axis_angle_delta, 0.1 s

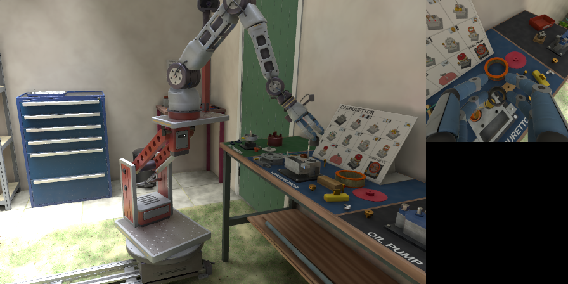R 820 230 194, 61 37 -70, 52 -86 0, 29, tips 18 -23 147, 18 22 146, -18 24 147, -18 -24 147. Base. Camera 1515 -885 473, -75 62 -25, 63 77 1

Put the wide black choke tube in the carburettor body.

position: -0.1 1.5 -0.6; rotation: 0.00 0.00 -1.00 8.2; gripper: 2.9; thumb: 0.0 0.0 0.0; index: 0.0 0.1 0.1; middle: 0.0 -1.1 -0.3; ring: 0.0 1.1 -0.3
base: 0.0 0.0 0.0
